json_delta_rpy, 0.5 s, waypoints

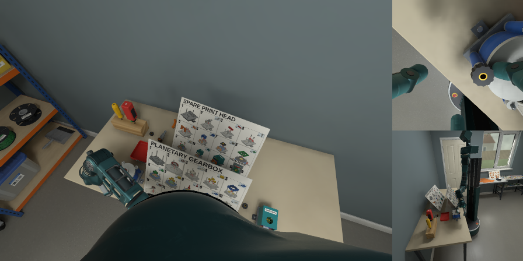R 433 305 96, 0 0 -100, -26 -97 -1, 83, tips 0 -48 152, 46 27 153, -42 24 152. Base. Camera 102 -16 861, 55 -13 -83, -23 -97 0

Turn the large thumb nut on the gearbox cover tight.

{"arm": {"position": {"x": -20.0, "y": 36.5, "z": -0.4}, "rotation": {"roll": -0.1, "pitch": 0.2, "yaw": 0.4}, "grip": 0.53, "thumb": {"thumb_x": 0.0, "thumb_y": 0.5, "thumb_z": -0.3}, "index": {"index_x": -6.9, "index_y": -3.9, "index_z": -1.1}, "middle": {"middle_x": -0.2, "middle_y": 0.2, "middle_z": 0.0}}, "base": {"forward": 0.2, "left": 0.0, "turn_left": 0.0}}
